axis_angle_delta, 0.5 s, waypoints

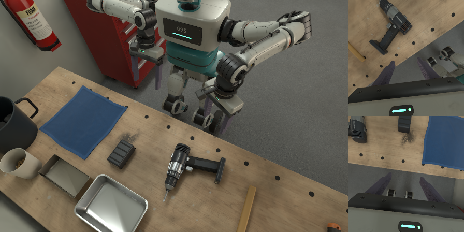R 445 -12 147, 27 0 -96, 0 -100 0, 101. L 497 324 149, 7 -4 -100, -45 -89 1, 79. Camera 883 420 804, -44 -31 -84, -49 87 -7

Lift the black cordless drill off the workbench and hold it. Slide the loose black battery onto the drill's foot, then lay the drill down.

right position: 14.2 2.9 -3.0; rotation: -0.01 -1.00 0.00 19.9
left position: 7.9 2.5 -1.7; rotation: -0.06 -0.18 -0.98 33.0
